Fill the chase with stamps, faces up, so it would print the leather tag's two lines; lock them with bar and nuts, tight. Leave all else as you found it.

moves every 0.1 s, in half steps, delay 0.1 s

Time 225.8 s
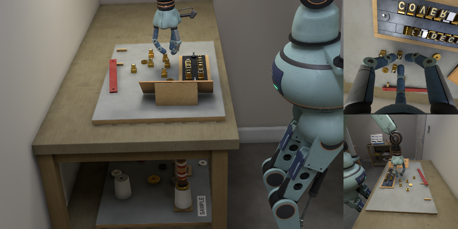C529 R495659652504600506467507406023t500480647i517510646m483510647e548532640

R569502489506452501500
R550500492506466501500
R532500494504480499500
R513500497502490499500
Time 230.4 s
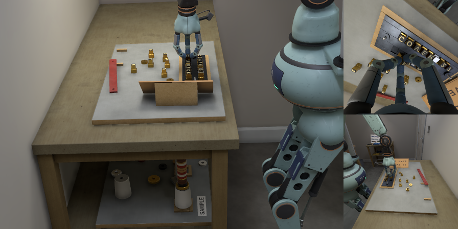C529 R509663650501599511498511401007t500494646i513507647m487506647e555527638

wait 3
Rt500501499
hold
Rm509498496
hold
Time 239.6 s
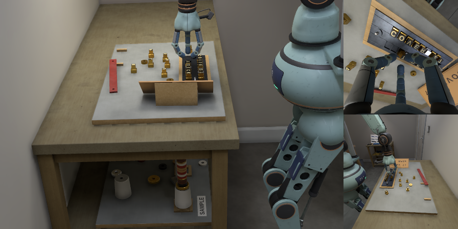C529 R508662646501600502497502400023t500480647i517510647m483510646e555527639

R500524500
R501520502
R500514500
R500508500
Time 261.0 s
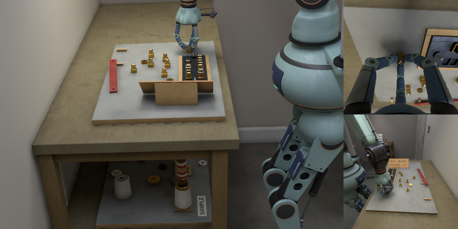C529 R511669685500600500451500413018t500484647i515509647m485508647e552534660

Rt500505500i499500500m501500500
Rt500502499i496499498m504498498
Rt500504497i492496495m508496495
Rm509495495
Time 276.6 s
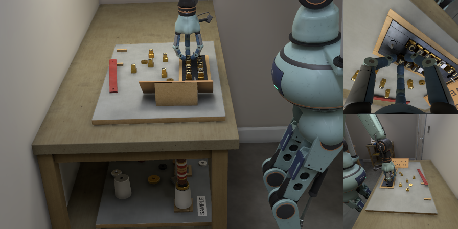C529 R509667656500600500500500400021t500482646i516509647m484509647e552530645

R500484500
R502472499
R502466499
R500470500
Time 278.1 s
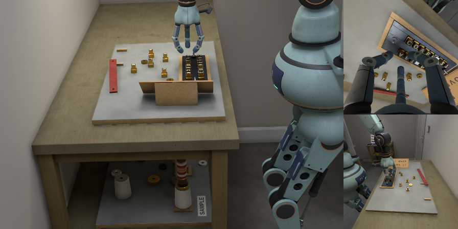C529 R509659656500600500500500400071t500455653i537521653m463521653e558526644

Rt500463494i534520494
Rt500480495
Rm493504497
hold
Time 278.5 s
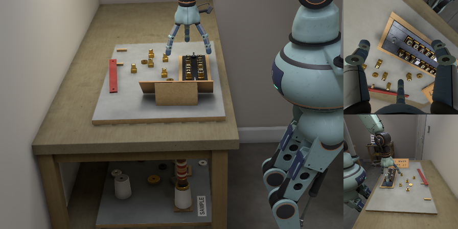C529 R509659656500600500500500400142t500418647i570541647m430540647e558526644

hold
R494500499500504500500t500506500i495497500m505497500
R486500496500508500500t500513500i490494500m510494500
R472500492500516500500
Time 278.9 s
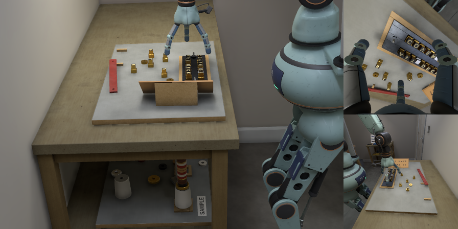C529 R508659656500600500498500400141t500421647i568539647m432539647e558526644

R459500488501526502500t500509499i491495499m509495499
R446500485501534502500t500506499i491495499m509495499
R438500481500540500500t500505500i491495500m509495500
R435500481500542500500t500506500i490494500m510494500
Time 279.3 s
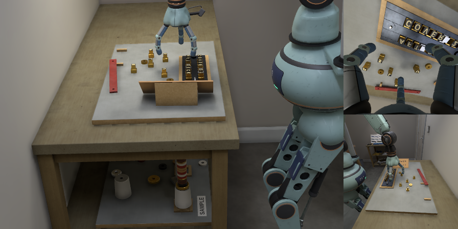C529 R497659653500600501473501404111t500434646i554532646m446531646e552530642

R434500480501542502500t500507500i489494500m511494500
R435500481501540502500t500508500i490494500m510494500
R435500481500542503500t500508500i490494500m510494500
R434500480500542503500t500508500i490494496m510494496
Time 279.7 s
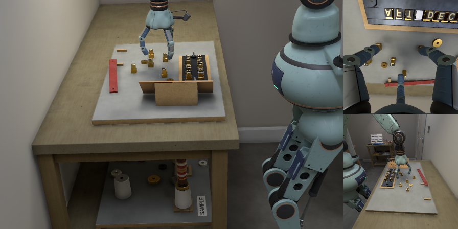C529 R482659648500600502444502417088t500443647i543525647m457525647e544536640

R435500481501540502500t500508500i490494492m510494492
R435500481501542502500t500508500i489494488m511494488
R434500480500542503500t500510497i491495489m509495489
R435500481500540503500t500512493i496498494m504498494
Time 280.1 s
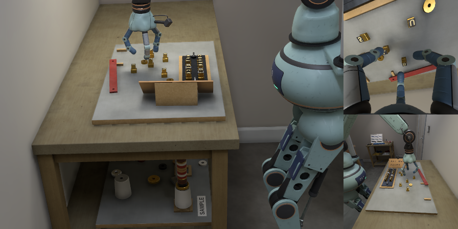C529 R468659644500600503421502438061t500453646i529517636m471517636e536544638

R435500481500542503500t500512490i497498497m503498497
R435500481500542503500t500512489
R435500481500542503500t500512496i492495496m508495496
R436502483501540502500t500499502i499499500m501500500
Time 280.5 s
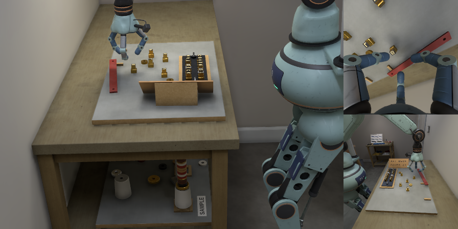C529 R454659640500600503406501465045t500469635i526515632m474515632e529553636

R439502483501538502500t500499499
R453508487500530503500t500499496
R468514490500520503500t500507496i492495496m508495496
R482518494500510503500t500500499i501501500m499500500
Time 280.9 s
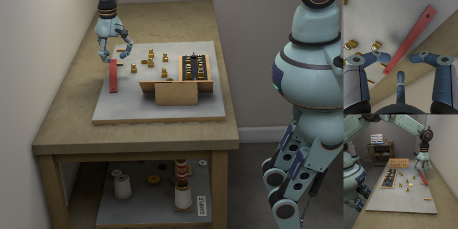C529 R443661637500600504401501488042t500470633i525514632m475515632e523564634

R493520498501504502500t500500499
R497516500t500498499
R500512500
hold
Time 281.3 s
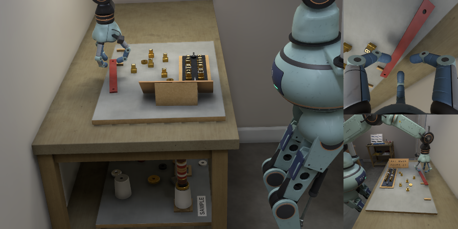C529 R442664637500600505401500490044t500470632i526515632m474515632e522566634

hold
hold
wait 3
R500506500
R500514503500502500500
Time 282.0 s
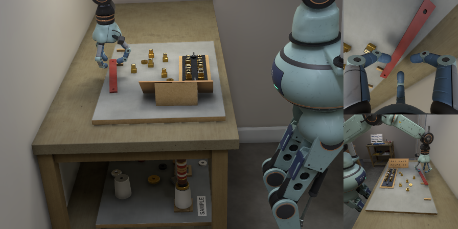C529 R442665637500600505401500490045t500469632i526515633m474515633e522567634

R500526503
R500534503
R501536502
R500532500
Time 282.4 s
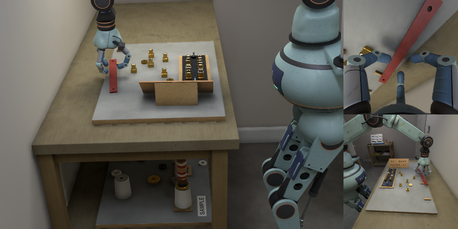C529 R442670638500600505400500490045t500469632i526515633m474515633e521569634

R500524500
R500518500
R500512500
R500506500
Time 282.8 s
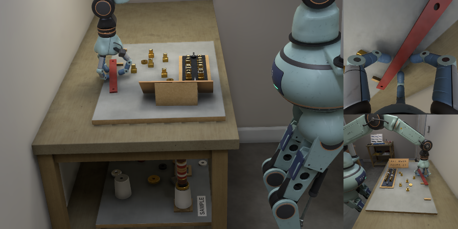C529 R442676638500600505400500490045t500469632i526515633m474515633e519572634

R500502500
Rt500503500i496497500m504498500
hold
Ri496497500m504498500
Rt500502500i499499499m501499499
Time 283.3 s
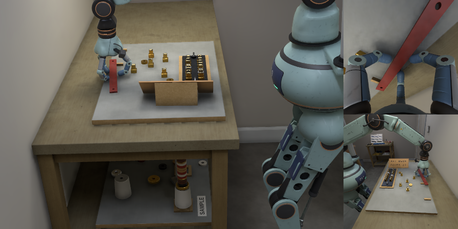C529 R442676638500600505400500490039t500472632i523513633m477514633e519573634

Rt500504499i496498498m504497498
Rt500507498i492496496m508495496
Rt500508497i491495495m509495495
hold
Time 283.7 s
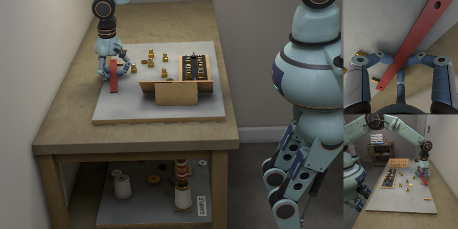C529 R442676638500600505400500490029t500475632i518512630m482512631e519573634

Rt500509496i495494497m506494497
Rm503494498
Rt500507497i498494499m501494499
Rt500505498i502496501m497496501
Rt500504498i504497501m495497501
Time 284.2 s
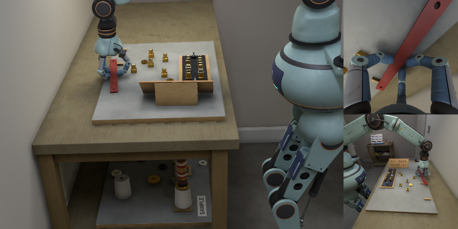C529 R442676638500600505400500490026t500475633i515512630m485512630e519572634

R500500500t500505497m496497501
Rt500508496i500494498m500494498
Rt500509495i496493496m504493496
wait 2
Ri497493497m504493497
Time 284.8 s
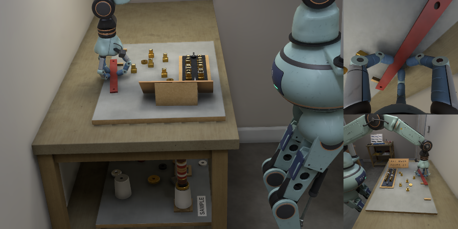C529 R442676638500600505400500490027t500475632i516512630m484512630e519572634

R500498500t500508496i495495497m505495497
R500496500
R500492500
R500484500
R500472500
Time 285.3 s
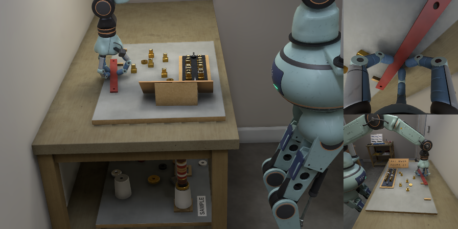C529 R442674638500600505400500490025t500475633i514511630m486511630e520571634

R500454500
R500440500
R503446500
R507466499
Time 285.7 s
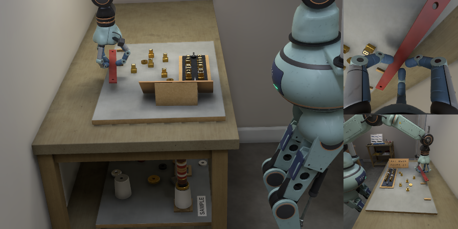C529 R442665638499600505400500490025t500475633i514511630m486511630e521567634

R521484501500502500500
R537494501
R561498501497504500500
R578498500
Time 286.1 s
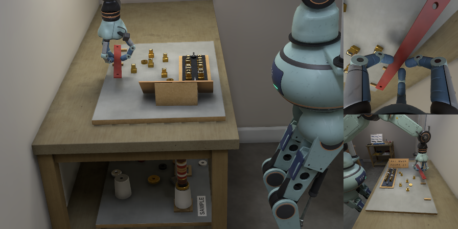C529 R450662638499600504400500492024t500475633i514511630m486511630e527557634

R588498503499504498500
R591498503499504498500
R592498502499506498500
R594498500497506500500
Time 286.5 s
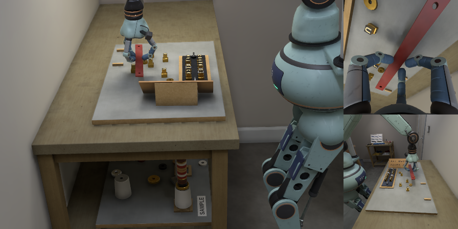C529 R470662638499600503400499496024t500475633i514511630m486511630e537543635

R592498502497504500500
R591498503499504498500
R592498502497504497500
R592498502497504497500
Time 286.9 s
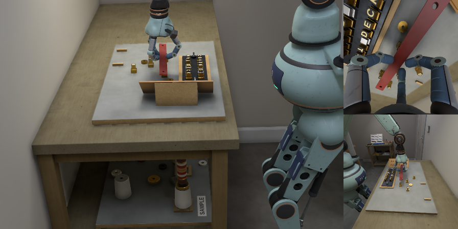C529 R488662638499600502400499498024t500475633i513511630m486511630e545535635

R589498501499504498500
R584498501499504498500
R568500501499504498500
R547500500499504498500
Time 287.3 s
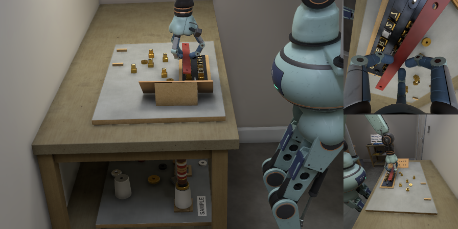C529 R508662638499600500400499502024t500475633i513511630m486511630e556526636

R526502500
R511506501
R503508500
R500508500
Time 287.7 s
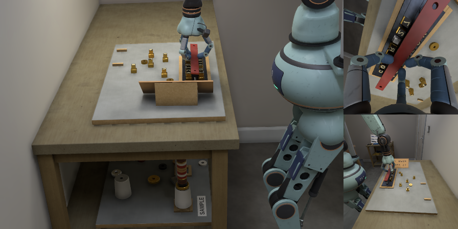C529 R512663638500600500400500503024t500475633i513511630m486511630e557526636

R500506500
R500504500
hold
hold
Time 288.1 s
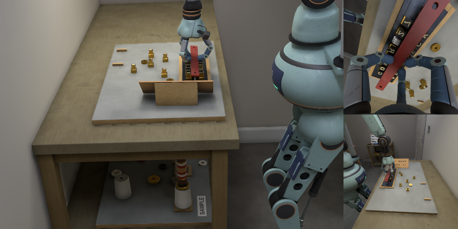C529 R512665638500600500400500503024t500475633i513511630m486511630e556527636

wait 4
R498500501501500494500
R498502501500500490500
R498504501500500490500
R500506500499498493500
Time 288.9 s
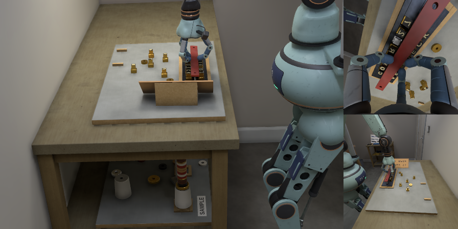C529 R511665638504600500400504503024t500475633i513511630m486511630e553528636

R500506500
R500506500
hold
hold
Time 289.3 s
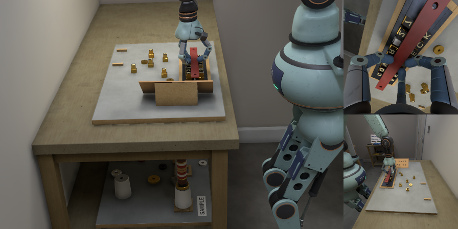C529 R512667638506600499400506502024t500475633i513511630m486511630e552529636

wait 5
R500500500500502500500
R500502500
R500504500
R500504500
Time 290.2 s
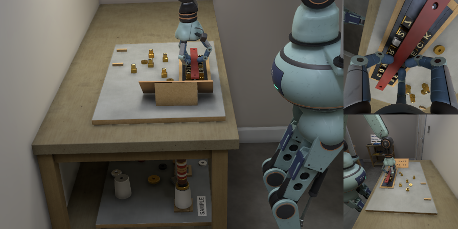C529 R511667638506600499400506503024t500475633i513511630m486511630e551530636

R500502500
hold
hold
R500500500
Rt500505496i502498499m499498499
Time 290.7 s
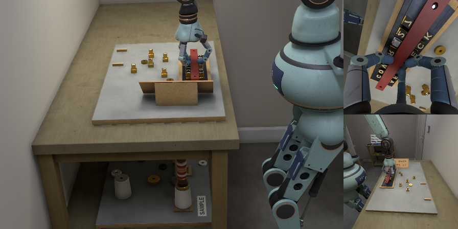C529 R511668638506600499400506503024t500475633i513511630m486511630e551530636

Rt500500499i508501502m492501502
Rt500495500i512504503m488504503
Rt500493501i511505503m489505503
hold
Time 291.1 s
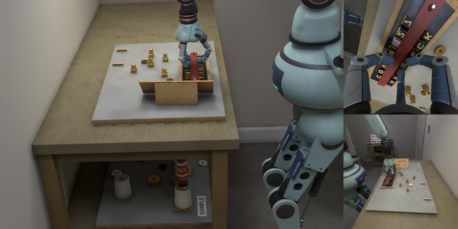C529 R511668638506600499400506503035t500473633i521512632m478512631e551530636

hold
hold
hold
R500498500
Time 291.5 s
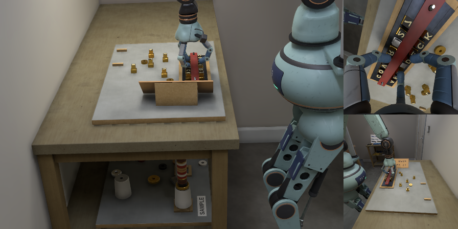C529 R511668638506600499400506503044t500469633i526515632m474515632e551530636

R500494500m499500500
R500488500
R499484498t500504500i496498500m504497500
R496486495500492500500t500508500m504498500
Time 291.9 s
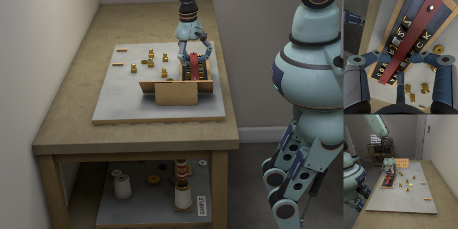C529 R511666638506600499400506503045t500469633i526515632m474515632e552529636

R490492490500482500500t500504500i496498500m504498500
R475496479498462501500t500505500i496498500m504498500
R459498466498440504500t500500499i498499499m502499499
R447500458497422505500t500502498i496497498m504498498
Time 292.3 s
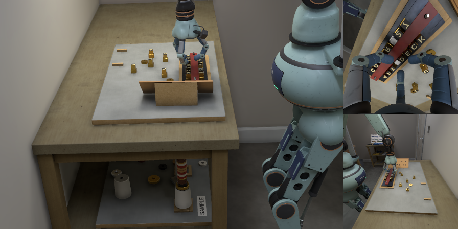C529 R508664635506600500402505482033t500476633i521513632m478512632e552529635

R443502453497414505500t500499500i499499500m501500500
R447510458498418507500t500501499i497498499m503498499
R455518465499430506500t500499501i500500501m500500501
R468522474499452506500t500502499i497498499m503498499
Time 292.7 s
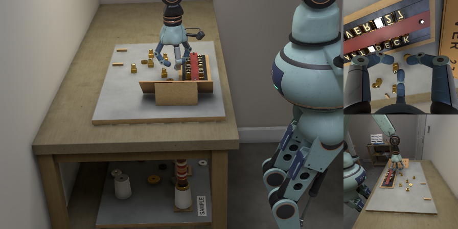C529 R496666626502600500430501429029t500476632i519511631m481511631e548533630

R483524486500472503500t500501500i500500501m500500501
R493520495t500503499i497498499m503498499
R499512498t500501501i502501501m499501501
R500504500498500501500t500500501
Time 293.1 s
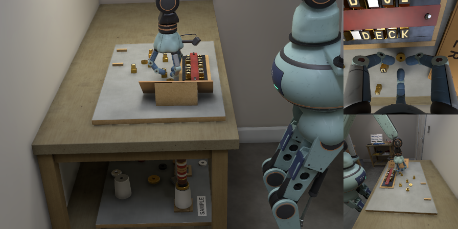C529 R492670623500600500444500417026t500478631i517510631m482510631e543537628

Rm498501501
hold
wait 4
R500506500
R501510502
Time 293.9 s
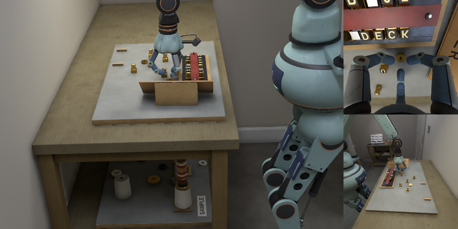C529 R492671623500600500444500417029t500477632i519511632m481511632e542537628

R501514502
R500518500
R500518500
R500516500
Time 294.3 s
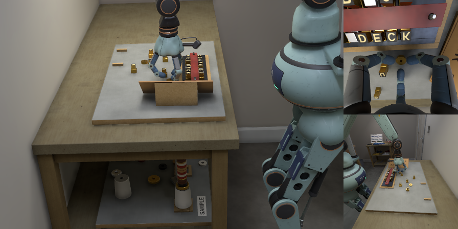C529 R493674623500600500444500417029t500477632i519511632m481511632e540539628

R500512500
R500506500
R500502500
Rt500506500i496498500m504498500
